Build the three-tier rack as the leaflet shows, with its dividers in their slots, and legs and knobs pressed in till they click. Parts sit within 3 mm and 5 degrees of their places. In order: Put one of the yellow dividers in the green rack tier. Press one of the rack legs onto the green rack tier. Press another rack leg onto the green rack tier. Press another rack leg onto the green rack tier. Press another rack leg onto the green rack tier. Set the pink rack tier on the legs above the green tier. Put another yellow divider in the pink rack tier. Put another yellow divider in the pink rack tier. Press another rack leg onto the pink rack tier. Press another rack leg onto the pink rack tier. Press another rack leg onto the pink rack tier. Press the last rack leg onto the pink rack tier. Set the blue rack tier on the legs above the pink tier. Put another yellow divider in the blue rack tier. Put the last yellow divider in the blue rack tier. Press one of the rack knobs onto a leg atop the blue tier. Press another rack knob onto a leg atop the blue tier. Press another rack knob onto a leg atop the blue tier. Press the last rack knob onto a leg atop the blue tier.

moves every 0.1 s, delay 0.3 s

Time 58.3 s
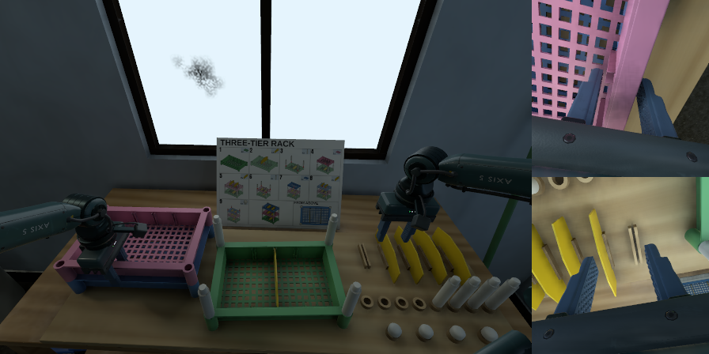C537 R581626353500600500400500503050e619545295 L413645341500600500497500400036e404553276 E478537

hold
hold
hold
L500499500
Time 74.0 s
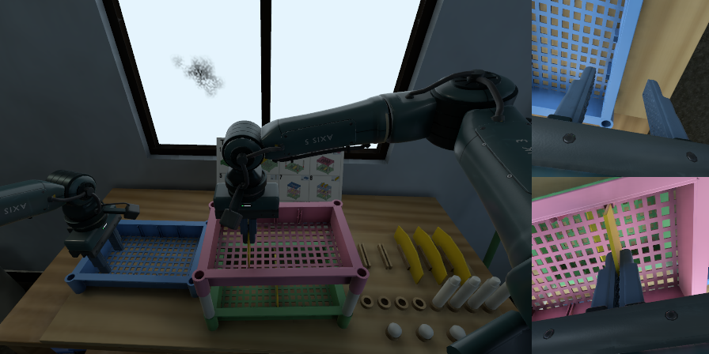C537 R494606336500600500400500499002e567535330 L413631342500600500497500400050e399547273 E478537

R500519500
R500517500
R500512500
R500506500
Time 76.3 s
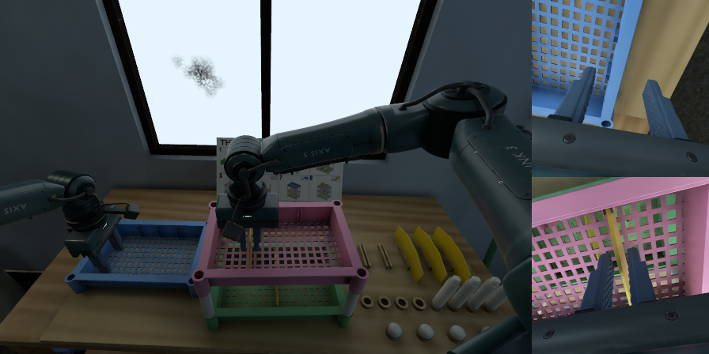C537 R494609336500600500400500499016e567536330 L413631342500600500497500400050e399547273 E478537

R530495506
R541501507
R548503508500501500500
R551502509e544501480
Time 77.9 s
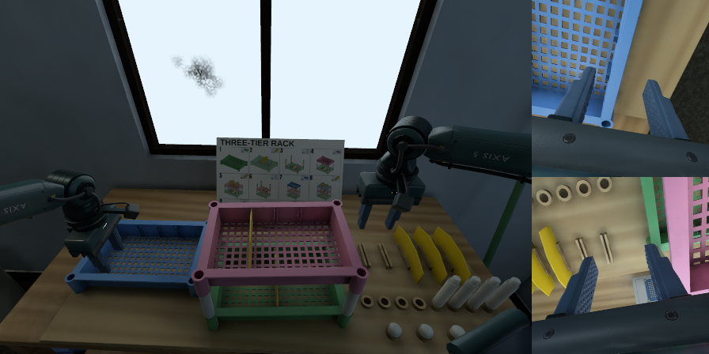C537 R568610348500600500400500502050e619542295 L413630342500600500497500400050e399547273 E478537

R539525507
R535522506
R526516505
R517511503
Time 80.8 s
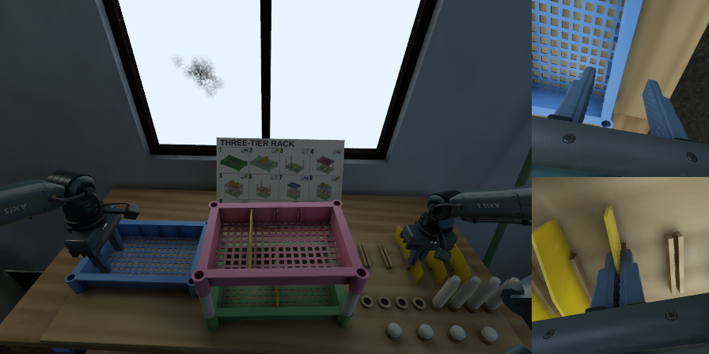C537 R606655357500600500400500504002e614550302 L413631342500600500497500400050e399547273 E478537

R500489500
R500480500
R499473500
R493469499
R486469496
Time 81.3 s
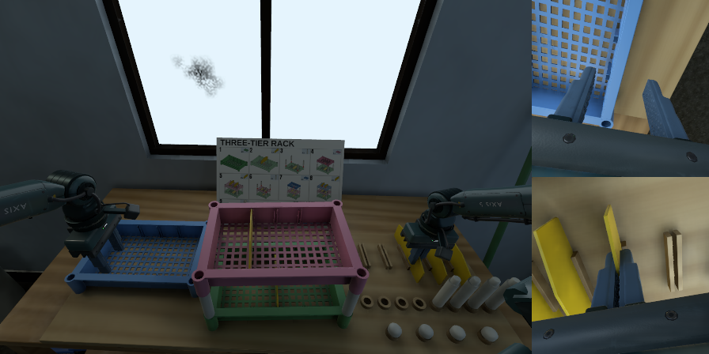C537 R606652357500600500400500504002e616548300 L413631342500600500497500400050e399547273 E478537

R475468494
R467466491500499500500
R462465490
R462466490
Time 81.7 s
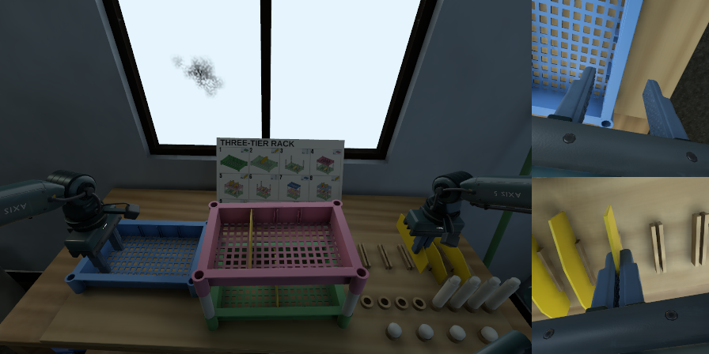C537 R601639355500600500400500504002e620546293 L413631342500600500497500400050e399547273 E478537

R462465490499499500500
R462465490
R461466490
R462466490500499500500
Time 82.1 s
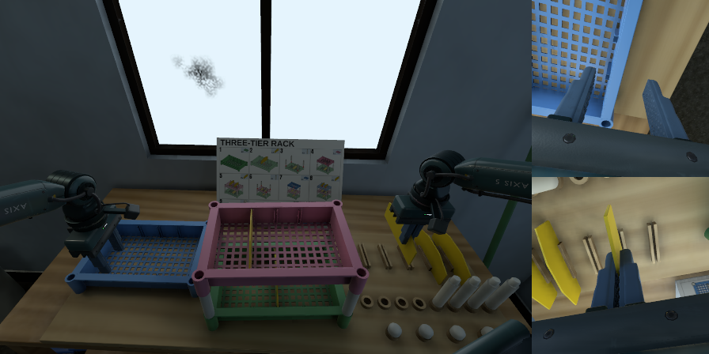C537 R585624351500600500400500503002e621544291 L413631342500600500497500400050e399547273 E478537

R461467490
R460470490499499500500
R458473489
R455476488500499501500
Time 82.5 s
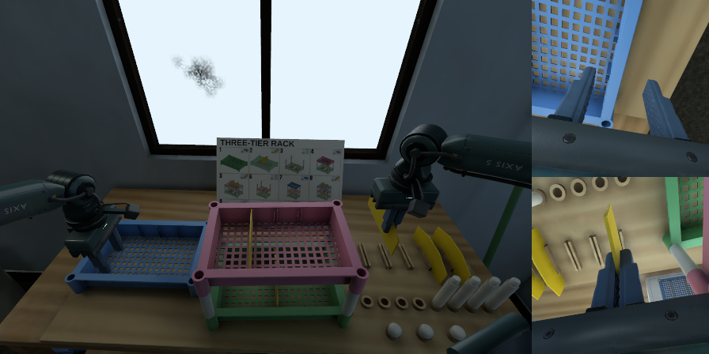C537 R568608347501600500400501502002e619542295 L413631342500600500497500400050e399547273 E478537

R453481487500499501500e477489526
R453486487500499500500e474486527
R453488488500499500500
R457490489
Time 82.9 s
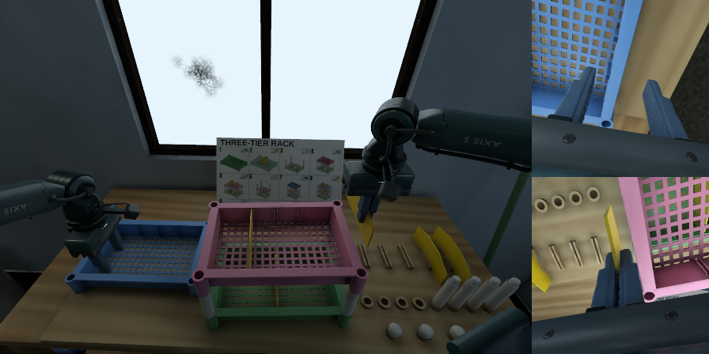C537 R549597342500600500400500500002e611538306 L413631342500600500497500400050e399547273 E478537

R467492492
R479495494500499501500
R489497497
hold
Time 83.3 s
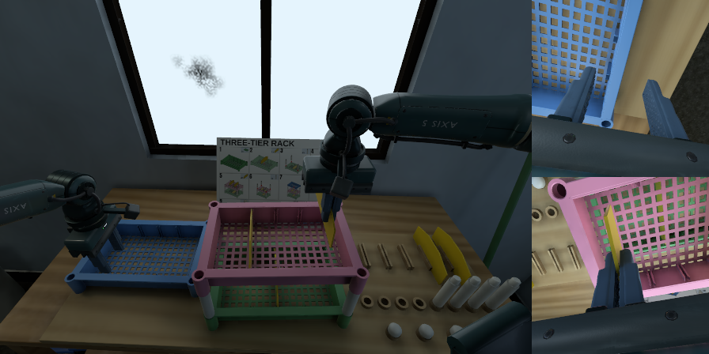C537 R529591337501600500400501499002e599533316 L413631342500600500497500400050e399547273 E478537

hold
hold
R500506500
R500512500
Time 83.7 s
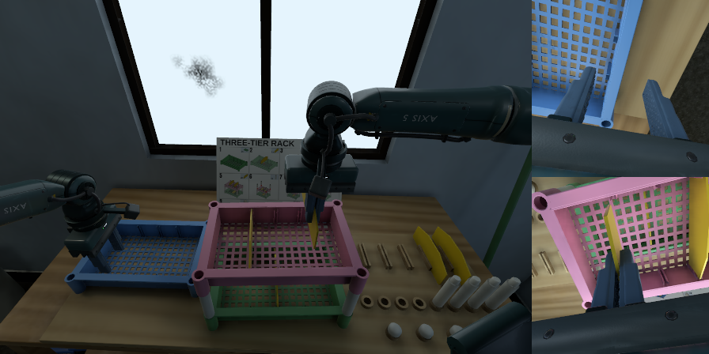C537 R525590336500600500400500499002e597533317 L413630342500600500497500400050e399547273 E478537

R500519500
R499522500
R499521499
R500517499
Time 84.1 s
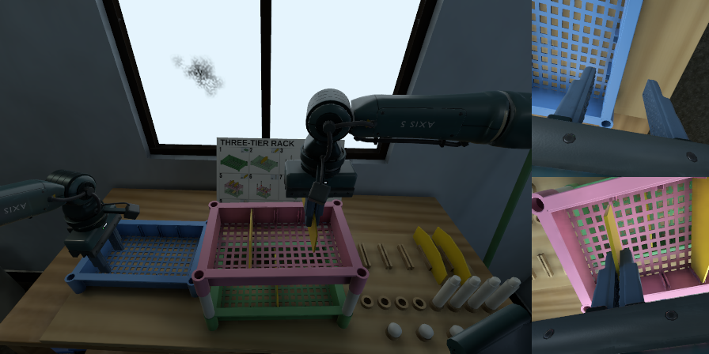C537 R525595336500600500400500499002e597535318 L413630342500600500497500400050e399547273 E478537

R500514500
R500511500e498499501
R500510500e498500501
R500510500
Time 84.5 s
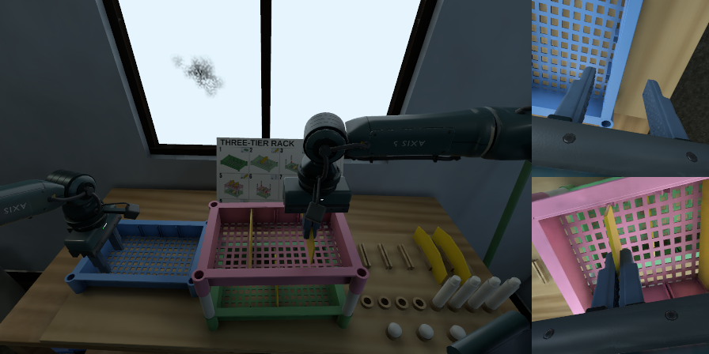C537 R524603336500600500400500499002e596538319 L413630342500600500497500400050e399547273 E478537

R500511500
R500513500
R500517500
R499519500
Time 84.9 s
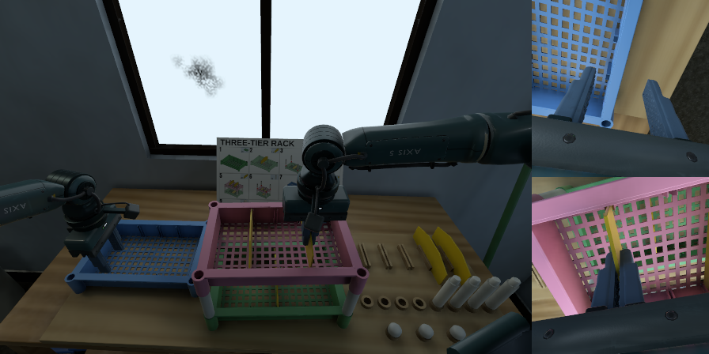C537 R524608336500600500400500499002e596539319 L413630342500600500497500400050e399547273 E478537

R499516500
R500512500
R500507500
hold
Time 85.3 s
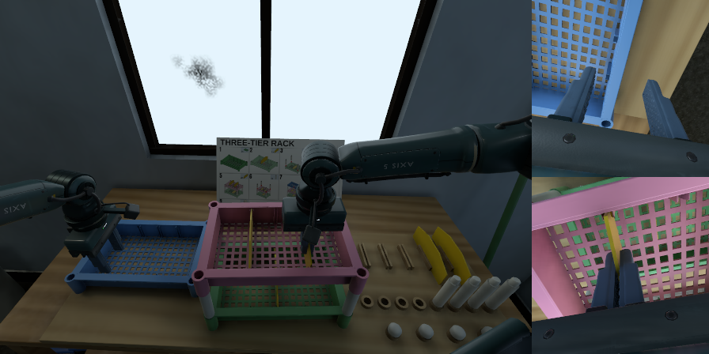C537 R524616336500600500400500499002e595542320 L413630342500600500497500400050e399547273 E478537

hold
R500500500
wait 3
R500500500500500500514
hold
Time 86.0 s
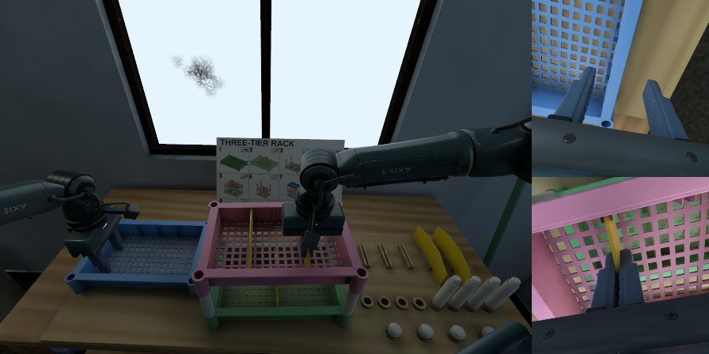C537 R524617336500600500400500499002e595542320 L413630342500600500497500400050e399547273 E478537

hold
hold
hold
R500498500
R500495500
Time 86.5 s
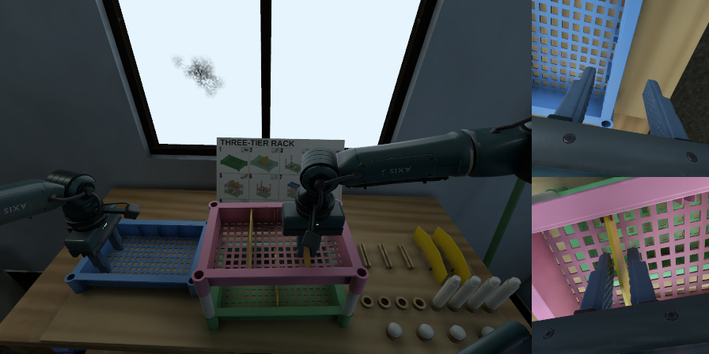C537 R524617336500600500400500499016e595542320 L413630342500600500497500400050e399547273 E478537

R500489500
R500485500
R500481500
R500478500499500500524
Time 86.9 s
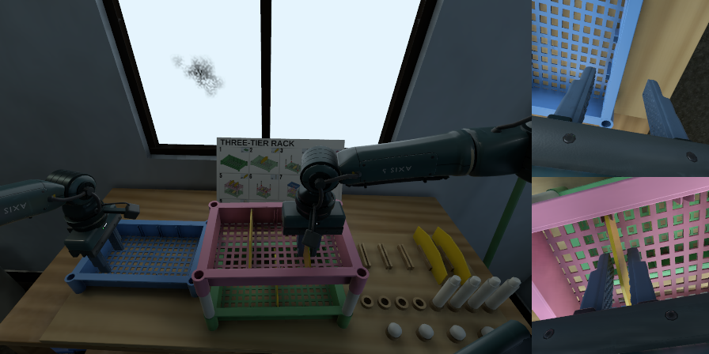C537 R525615336500600500400500499016e595541319 L413630342500600500497500400050e399547273 E478537

R506480499499502500500
R514483499500504500500
R528491499500508500500
R541497498500512500500
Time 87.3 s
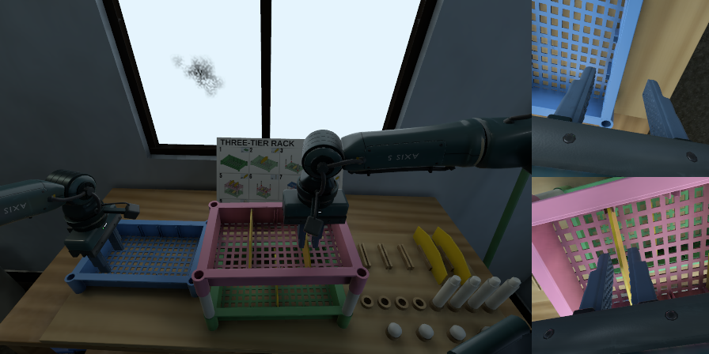C537 R525607336500600500400500499026e597539318 L413630342500600500497500400050e399547273 E478537

R549502497500514500500
R553505497500515500500
R555508497500515499500
R554510497500515499500
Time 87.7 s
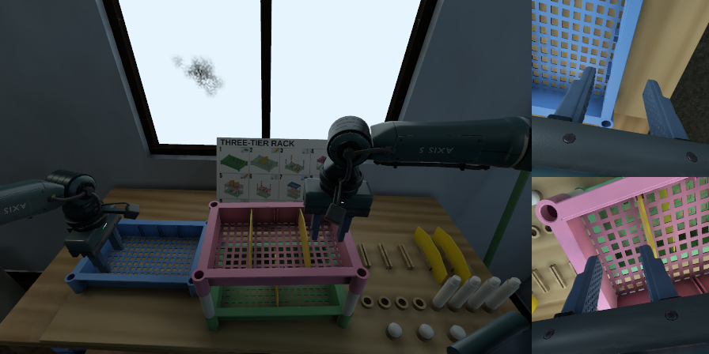C537 R539603335500600500401500513040e611540306 L413630342500600500497500400050e399547273 E478537

R552514497500515500500
R552517497500515500500
R551520497500514499500
R550523497500514499500e510506466
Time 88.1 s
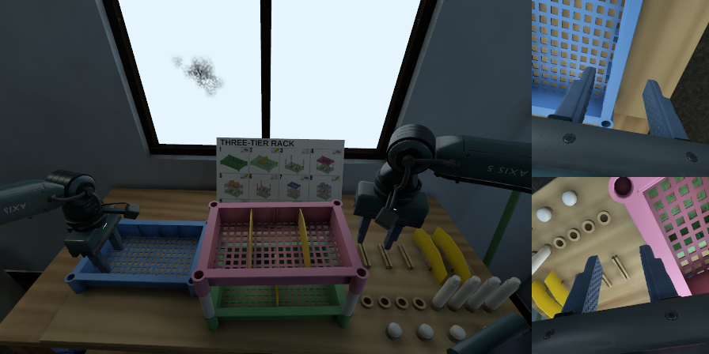C537 R563607334500600500407500536040e624544287 L413630342500600500497500400050e399547273 E478537

R549524497500514500500e507507470
R550524498500514500500e506504473
R549523498500514500500e504501479
R545522498500513499500e503501483
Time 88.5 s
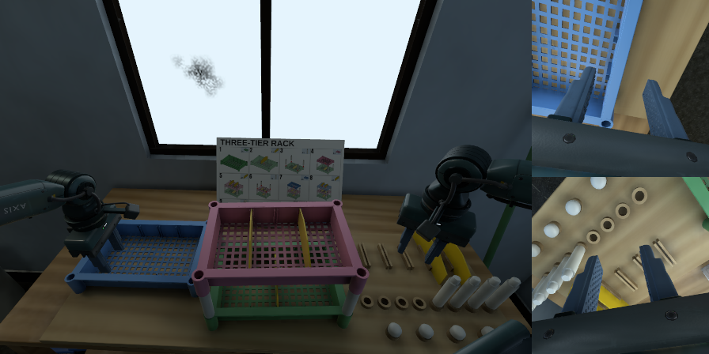C537 R585616332500600500417500555040e629546271 L413630342500600500497500400050e399546273 E478537

R535520498500510499500
R522516499500506500500
R512509499500503500500
hold
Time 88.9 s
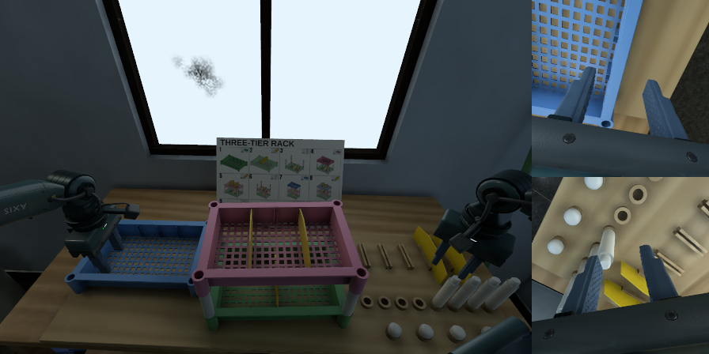C537 R606626331500600500430500571040e630547264 L413630342500600500497500400050e399547273 E478537

R500500500
hold
hold
R500507500
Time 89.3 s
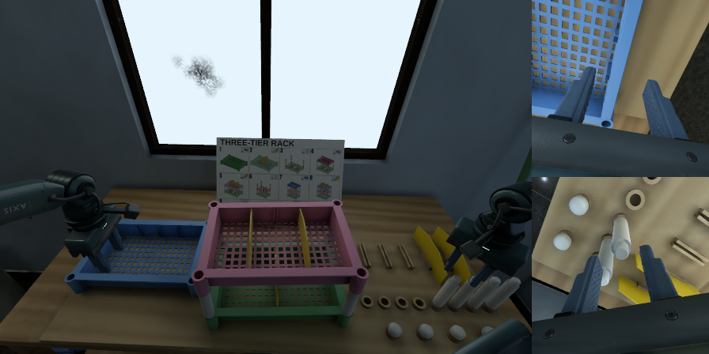C537 R610630330500600500432500574040e630547264 L413630342500600500497500400050e399547273 E478537

R499515500
R499520499500501500500
R499522499
R500520499
R500516500
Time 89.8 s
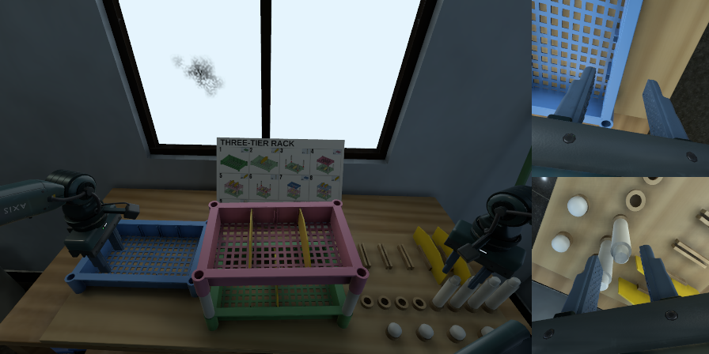C537 R610634330500600500433500574040e630546267 L413630342500600500497500400050e399547273 E478537

R500510500
hold
hold
R499500500500500500460
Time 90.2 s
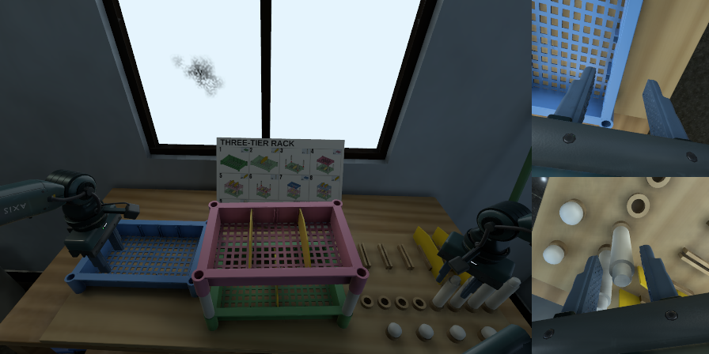C537 R610642330500600500433500574040e629546271 L413630342500600500497500400050e399547273 E478537

hold
R500500500
hold
hold
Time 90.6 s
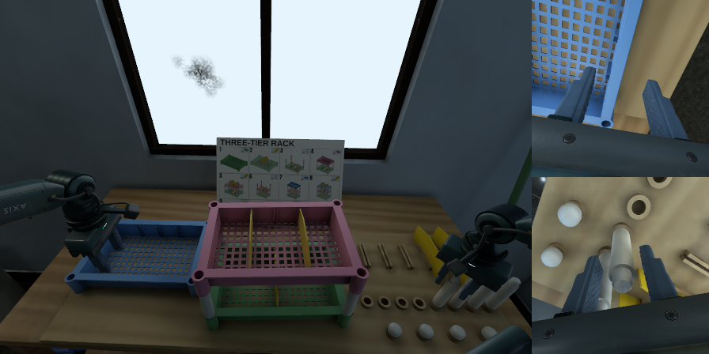C537 R610643330500600500433500574031e629546271 L413630342500600500497500400050e399547273 E478537

hold
hold
R500496500
R500491500
R500485500
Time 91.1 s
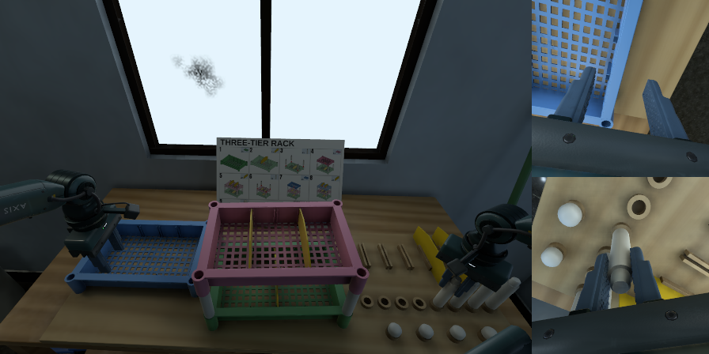C537 R610643330500600500433500574022e629546271 L413630342500600500497500400050e399547273 E478537

R500479500
R497473501
R493468502
R483465505
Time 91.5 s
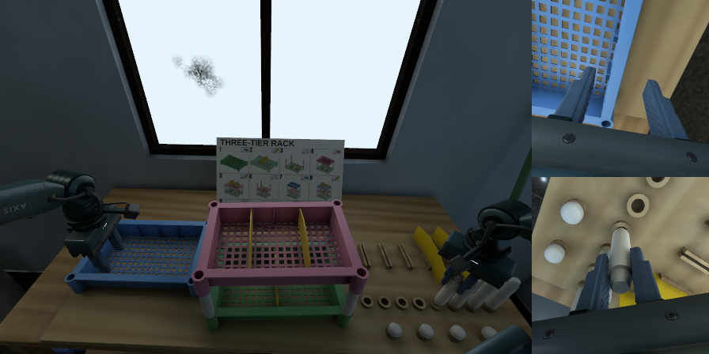C537 R610638330500600500433500574022e630546267 L413630342500600500497500400050e399547273 E478537

R471465508e499503505
R463465510
R460467510
R460468510
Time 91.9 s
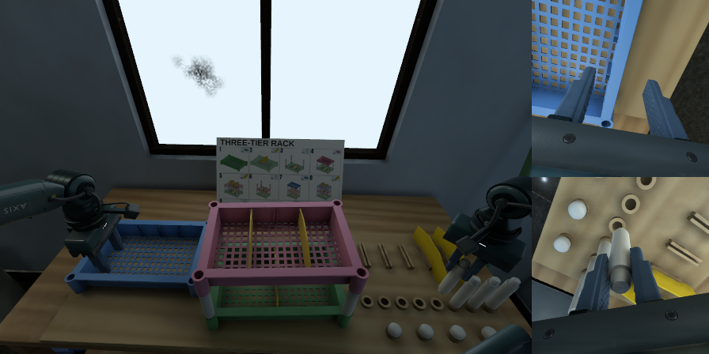C537 R605623331500600500433500574022e630546266 L413630342500600500497500400050e399547273 E478537

R460468510
R460468510500499500500
R460468511
R460468511
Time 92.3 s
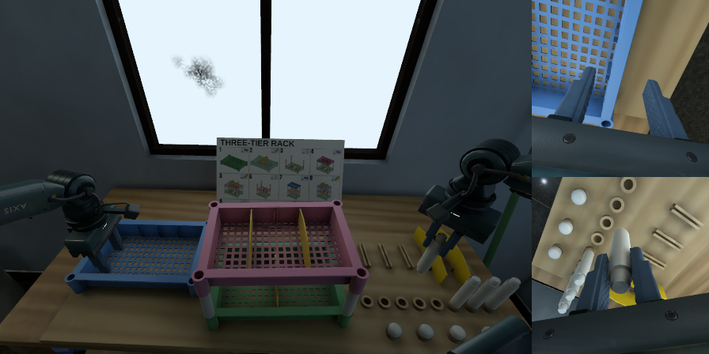C537 R587609336500600500433500574022e628545276 L413631342500600500497500400050e399547273 E478537

R459469511
R458473511
R455477511
R453482512e471484537
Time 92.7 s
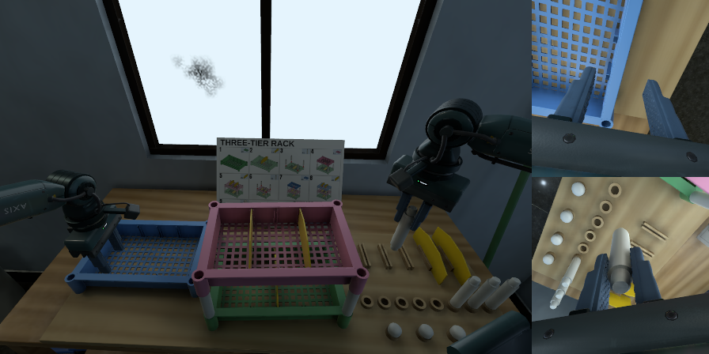C537 R569594341500600500433500574022e621542291 L413631342500600500497500400050e399547273 E478537

R450487513e467483537
R449491514e463488536
R450495513e462491532
R449497513
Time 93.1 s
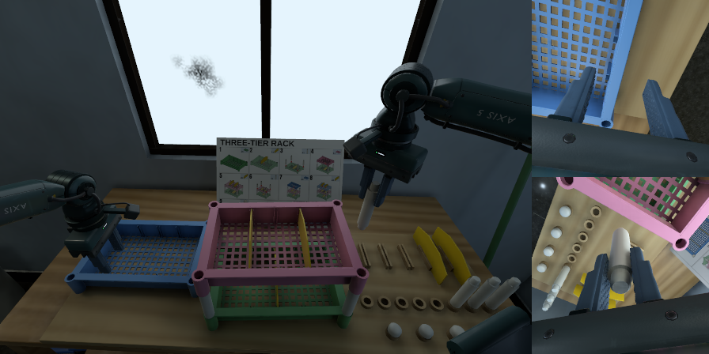C537 R549584346500600500433500574022e609535308 L413630342500600500497500400050e399546273 E478537

R449498513
R449499513
R449500513
R450501513
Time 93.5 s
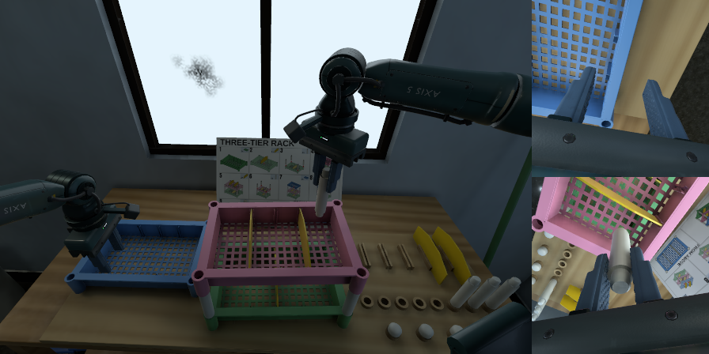C537 R526582352501600500433501574022e590532321 L413630342500600500497500400050e399546273 E478537

R450500514
R449500514
R449502513
R450503513
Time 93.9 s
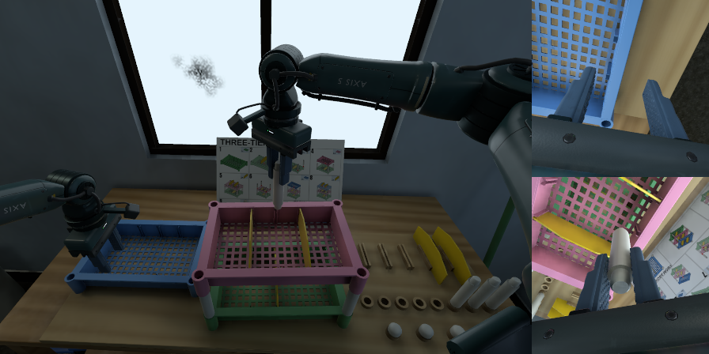C537 R504582358501600500433501574022e569531329 L413630342500600500497500400050e399546273 E478537

R455502513
R464502510
R474503507
R488502505
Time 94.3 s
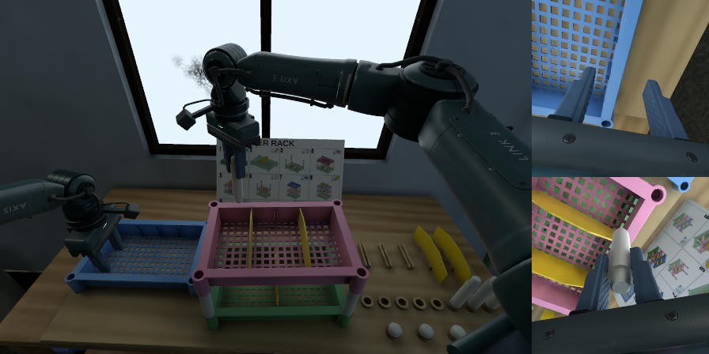C537 R482583364501600499433501574022e545532330 L413630342500600500497500400050e399546273 E478537

R497500502
hold
R500500500
hold
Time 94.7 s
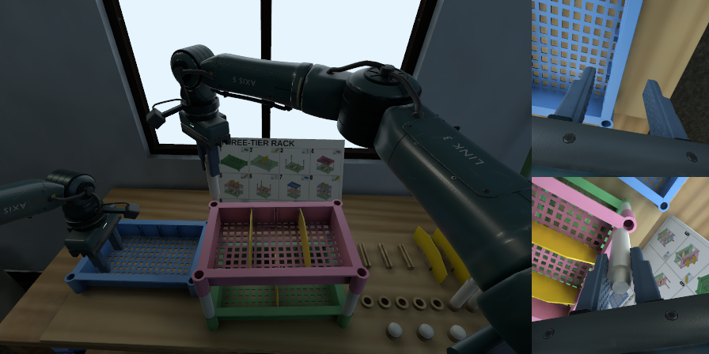C537 R472584367500600500433500574022e537533329 L413630342500600500497500400050e399546273 E478537

R498503502
R496507504
R495511505
R495513504499500499500
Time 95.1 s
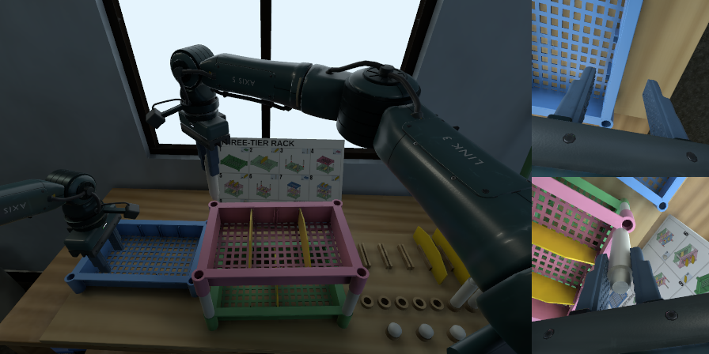C537 R472584367500600500433500574022e536533329 L413630342500600500497500400050e399546273 E478537

R497513502
R499512500
R500512500
R500514500
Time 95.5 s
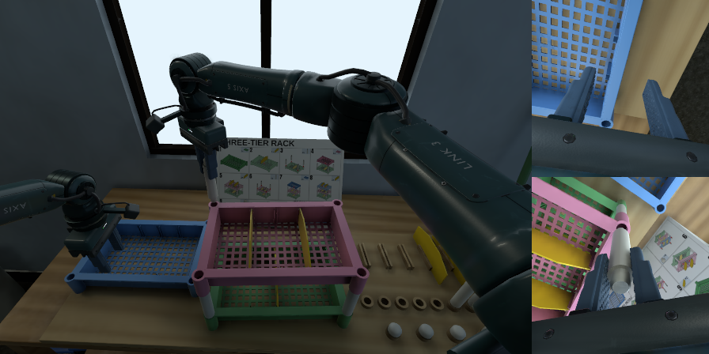C537 R470589369501600499433501574022e532536328 L413630342500600500497500400050e399546273 E478537

R500514500
R500514500
R500519500
R500523501
